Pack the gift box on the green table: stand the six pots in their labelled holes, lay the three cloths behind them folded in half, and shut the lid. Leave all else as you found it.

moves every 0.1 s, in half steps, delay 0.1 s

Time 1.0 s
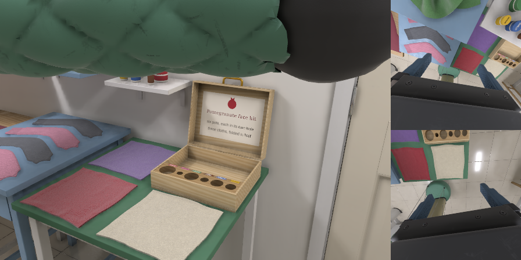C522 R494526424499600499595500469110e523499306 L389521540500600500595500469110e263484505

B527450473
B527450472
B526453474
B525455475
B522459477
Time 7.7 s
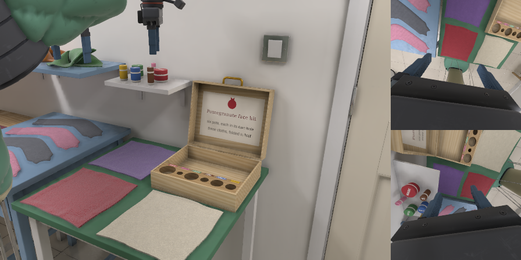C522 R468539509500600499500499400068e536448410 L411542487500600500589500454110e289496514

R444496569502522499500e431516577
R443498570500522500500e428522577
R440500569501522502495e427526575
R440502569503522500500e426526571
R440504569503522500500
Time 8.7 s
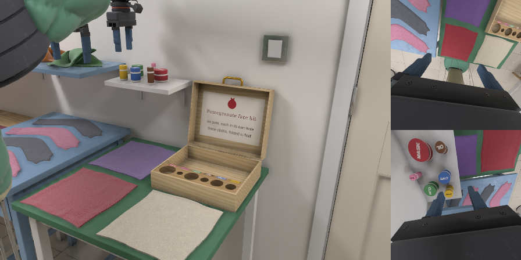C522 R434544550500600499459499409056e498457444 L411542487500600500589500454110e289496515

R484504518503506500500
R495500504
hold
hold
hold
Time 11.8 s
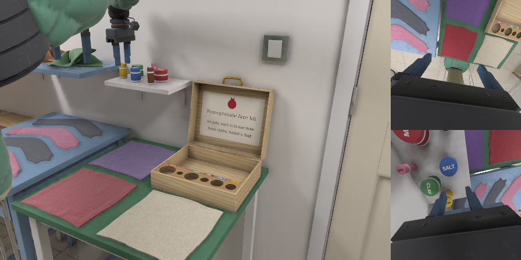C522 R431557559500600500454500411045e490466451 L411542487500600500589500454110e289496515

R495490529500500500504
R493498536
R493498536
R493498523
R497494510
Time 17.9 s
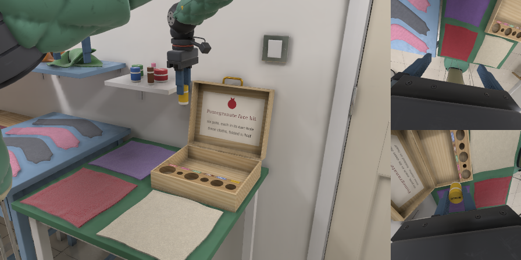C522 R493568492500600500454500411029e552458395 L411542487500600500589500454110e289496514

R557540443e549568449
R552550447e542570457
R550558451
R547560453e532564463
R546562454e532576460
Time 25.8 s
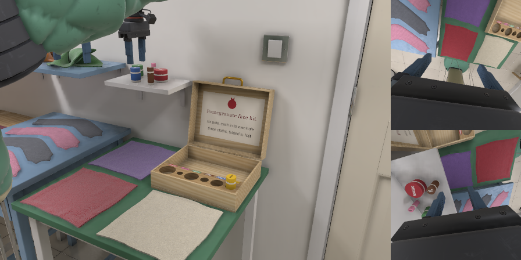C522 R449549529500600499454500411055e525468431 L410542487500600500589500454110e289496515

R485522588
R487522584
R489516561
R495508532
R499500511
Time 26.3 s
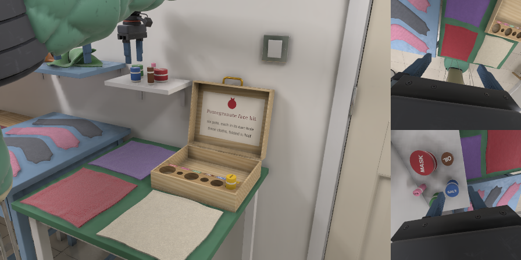C522 R444554551500600499454499411055e510476444 L411542488500600500589500454110e289496515

hold
hold
R503498498
hold
hold
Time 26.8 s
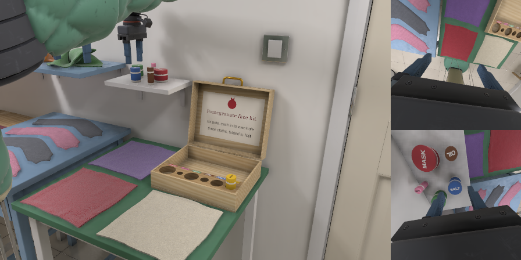C522 R443554553500600500454500411055e509477445 L411542487500600501589500454110e289496515

R502498496
R504498495
hold
hold
hold
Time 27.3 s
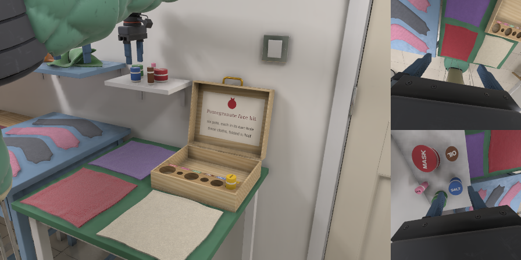C522 R444555553500600500454500411055e509477445 L411542487500600500589500454110e289496515

hold
R500504497
R500512497
R502520496
R502526496e485524514
R502530496
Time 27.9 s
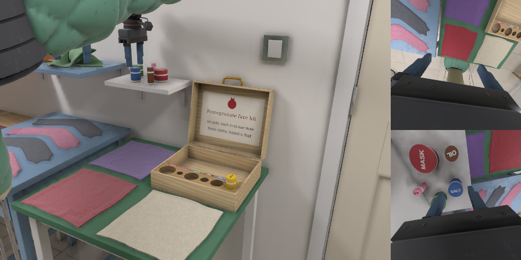C522 R444558553500600500454500411055e509479446 L411542487500600500589500454110e289496515

R500526497
R500520497
R500510497
hold
hold
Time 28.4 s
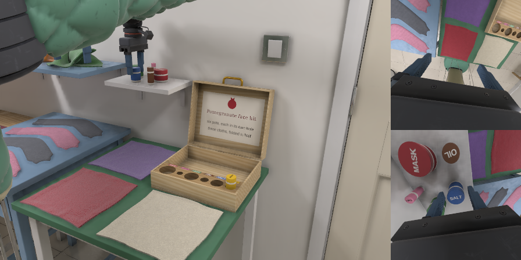C522 R444564553500600500454500411055e509482447 L411542487500600500589500454110e289496515

hold
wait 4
R501496494500500500493
hold
hold
R500496497500500500493
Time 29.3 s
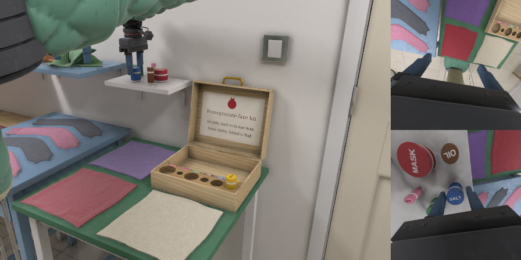C522 R444565553500600500454500411048e509482446 L411542487500600500589500454110e289496515

hold
R500498497500500500493
hold
R502498496502500499493
hold
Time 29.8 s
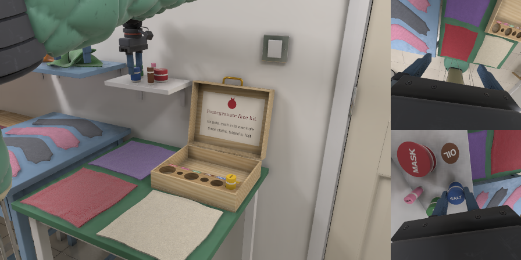C522 R444565553500600499454499411036e508482447 L411542487500600500589500454110e289496515

hold
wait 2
R500478497
R499456493
R492438473
R486434450
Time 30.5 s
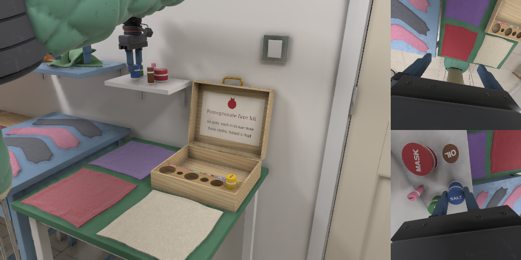C522 R444561553501600500454500411036e509479446 L411542487500600500589500454110e289496515

R493442432
R507460424
R531482423e546490464
R549494424498500501500e555496457
R559500423e562502452
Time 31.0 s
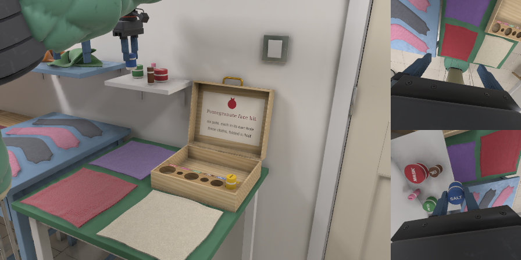C522 R445549536501600501454501411036e520469436 L411542487500600501589500454110e289496515

R561502425498500501500e559506452
R562514429e556514454
R564526432e552522457
R564532435e551524455
R563534438e550526454
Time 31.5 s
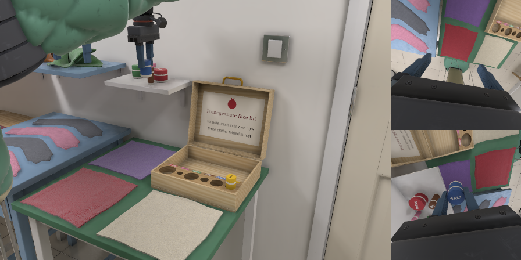C522 R461553517500600500454500411036e538469420 L411542487500600501589500454110e289496515

R566534438e549526452
R566532438e546528452
R566534438e545526447
R563532438e542526447
R566534436e543528444
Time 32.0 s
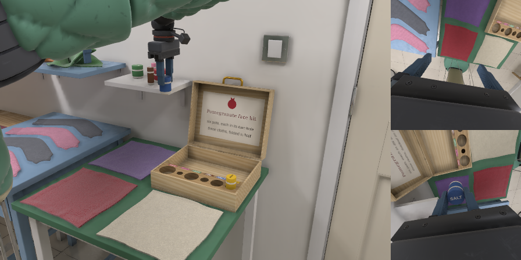C522 R477562503500600500454500411036e552473403 L411542487500600500589500454110e289496514

R566534438e540528444
R560542443e533530451
R557552446e530538457
R552558452e526538462
R549566452e521540468
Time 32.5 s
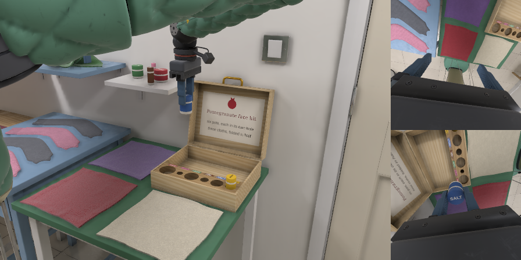C522 R495575486500600500454500411036e563479386 L411542487500600501589500454110e288496514

R547566456
R548568455
R546566454
R547568453
R545566457e513534472
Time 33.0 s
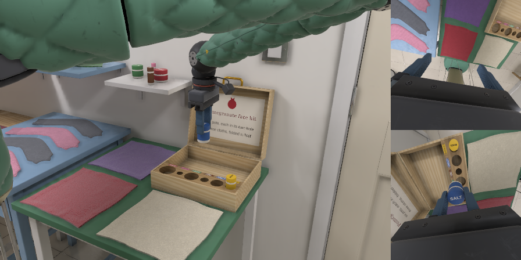C522 R508594474500600500454500411036e569489374 L411542487500600500589500454110e288496514

R544570458e512532476
R528578471e505540496
R513580485e498544517
R504564492e496538521
R500536497e495524519
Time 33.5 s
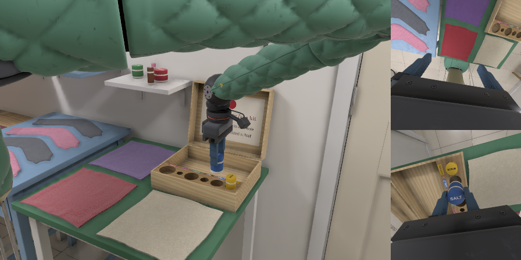C522 R517615465500600500454500411036e572498368 L411542487500600501589500454110e288496514

R498514497
hold
hold
hold
hold
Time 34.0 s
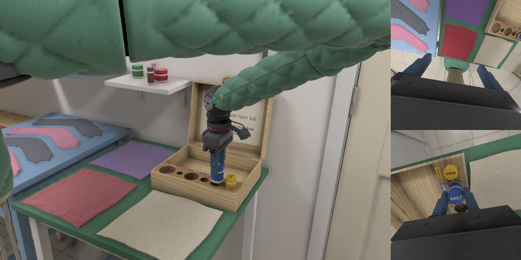C522 R518620465500600500454500411036e572501369 L411542487500600501589500454110e289496514

hold
hold
R497496500
R497496500
hold
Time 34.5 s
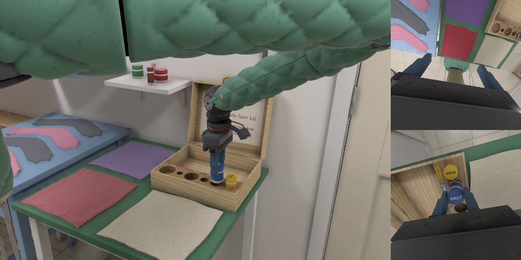C522 R518620465500600500454500411036e572501369 L411542487500600501589500454110e289496514

hold
R498502501
R498506501
R499510498
R499514498
R499518498
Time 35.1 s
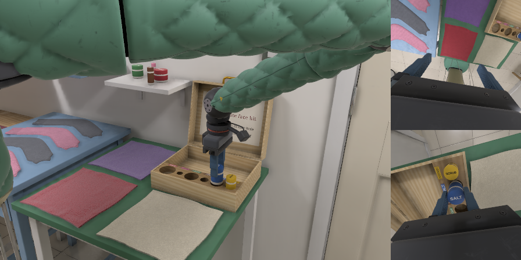C522 R518621465500600500454500411036e571502370 L411542487500600501589500454110e288496514

R499516498
R499516498
R499516498
R499512498
R499504498
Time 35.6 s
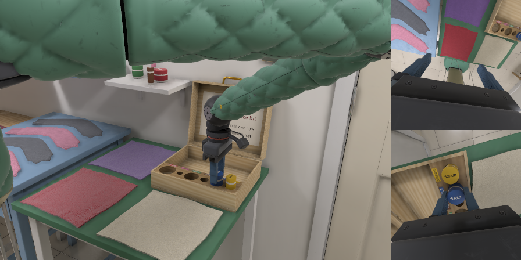C522 R518627465500600500454500411036e571505372 L411542487500600501589500454110e288496514

hold
hold
R499500498500500500517
hold
hold
hold
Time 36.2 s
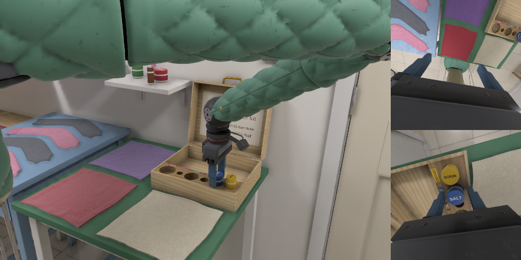C522 R518628465500600500454500411053e571506372 L411542487500600501589500454110e288496514

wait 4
R499496496
hold
hold
hold
R499478498
R497456500e498482504
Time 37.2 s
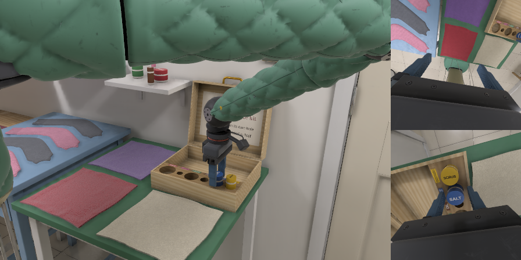C522 R518628465500600500454500411053e571505372 L411542487500600501589500454110e288496514

R491434505e498470504 Le507500502
R480422510e496466511
R466422521
R452428532
R447432536
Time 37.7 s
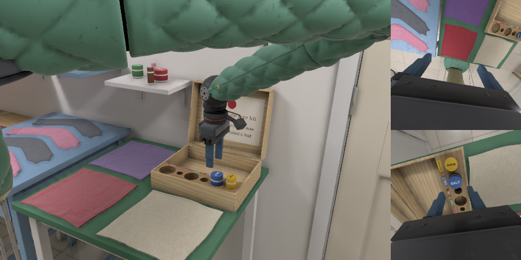C522 R515613467500600500454500411053e571497372 L411542487500600501589500454110e288495514

R448430538
R447430536e478468550
R447430533e475468552
R450430534e475472550
R449432535e474474551
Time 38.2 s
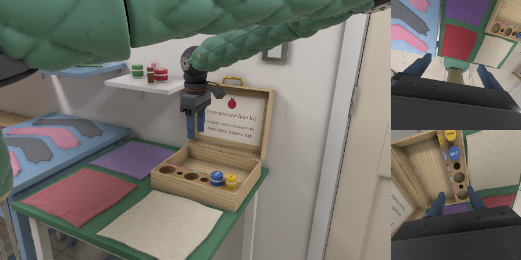C522 R500593478500600500454500411053e566488382 L411542487500600500589500454110e288495514

R449432535e474478548
R447430536e471476551
R449432535e468472550
R450434537500500500497
R453440547
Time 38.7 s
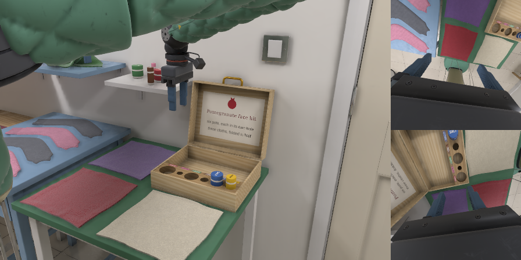C522 R486575488500600500454500411053e559479393 L411542487500600500589500454110e288495514

R459446558500500500495
R459452562
R460452566501500502497e452490565
R460452566
R461452564502500499496
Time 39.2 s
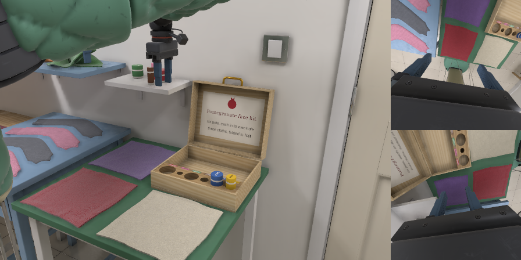C522 R474561505500600499454499411044e549473408 L411542487500600500589500454110e288495514

R461452564502500499500
R462454565
R467468571
R472486575e439514565
R477502581e436524568
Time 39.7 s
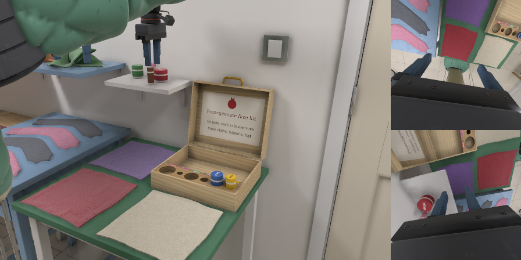C522 R464550524500600499454500411040e536470422 L411542487500600501589500454110e289495514

R483510579e438532566
R487510558
R493504531
R499500511
hold
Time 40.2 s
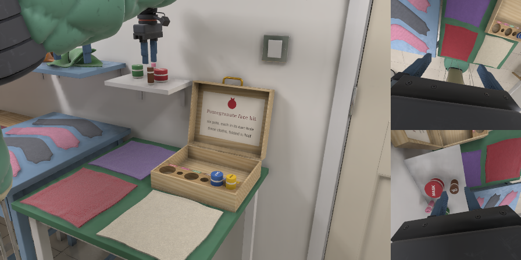C522 R459553542500600499454499411040e524473434 L411542488500600500589500454110e289495515

hold
hold
hold
hold
R503498498
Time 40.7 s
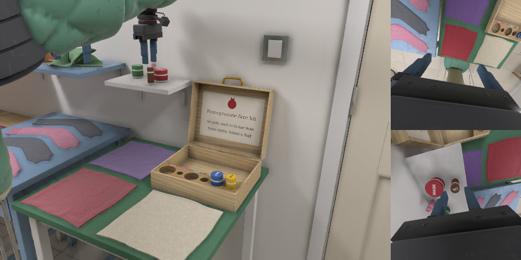C522 R459553542500600500454500411040e523474434 L411542487500600501589500454110e289495514

hold
hold
hold
hold
hold
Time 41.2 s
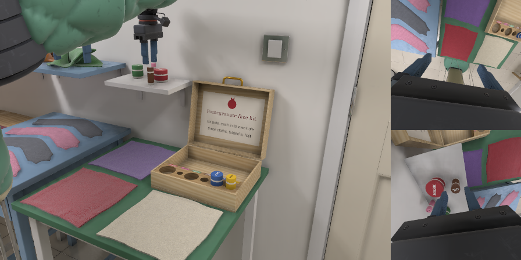C522 R460553542500600500454500411040e524474434 L411542487500600500589500454110e289495515

R500504497
R502512496
R502522496
R502530496
R500532497
R500530497
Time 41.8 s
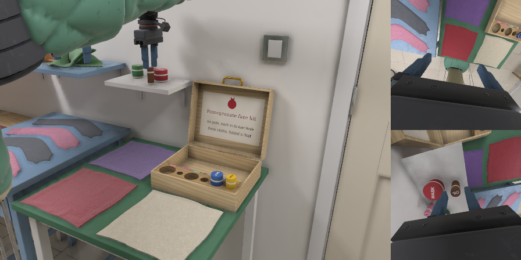C522 R460557542500600500454500411040e524476435 L411542487500600500589500454110e289495515

R500522497
R501512494
hold
hold
hold
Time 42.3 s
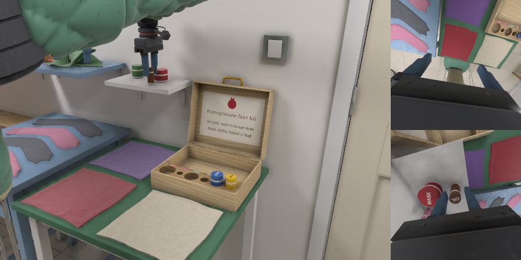C522 R459563542500600500454500411040e524479436 L411542487500600500589500454110e289495514

hold
R502498499500500500493
hold
R500496497500500500493
hold
R500496497500500500493
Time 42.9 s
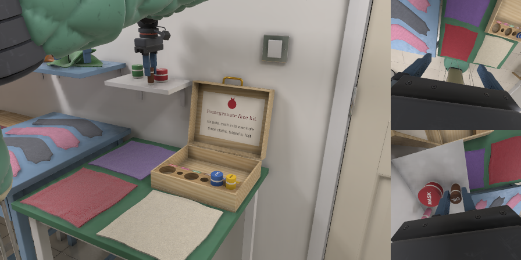C522 R460563542500600500454500411028e524479436 L411542487500600500589500454110e289495515

hold
R502498496500500500493
hold
hold
hold
R499478493
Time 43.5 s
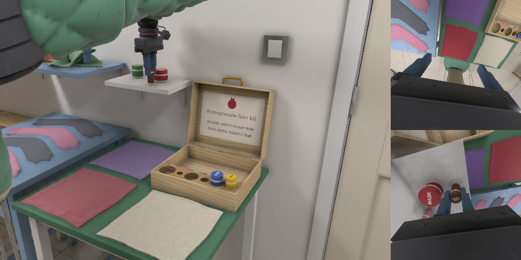C522 R460563542500600500454500411023e524479436 L411542487500600500589500454110e289495515

R497460487
R498454458
R498464428e528480471
R498468410e536478462
R502476405e538484461
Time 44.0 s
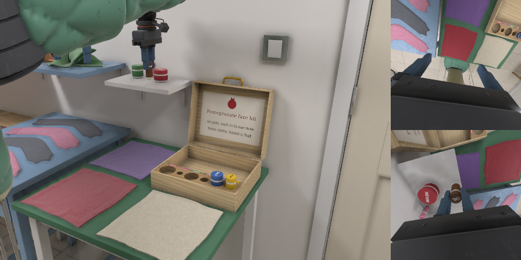C522 R459556535501600500454500411023e528474430 L411542487500600500589500454110e289495515

R515492412e542494457
R531510423e544508458
R546526432e547518456
R555534437e547526456
R560538438e547528453
